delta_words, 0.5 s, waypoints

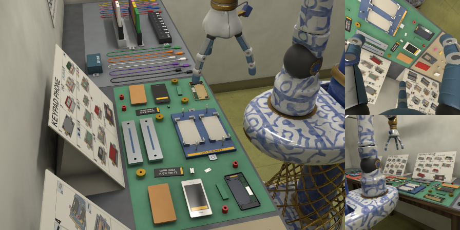R 111 434 752, 0 100 0, 23 0 -97, 142, tips 0 -82 147, 71 41 147, -71 41 147. Base. Camera 768, -1 62 79, 100 1 0

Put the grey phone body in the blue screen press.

R right 8 down 28 near 15 cw 10 close 18t500512500i489494500m511494500 B500500500
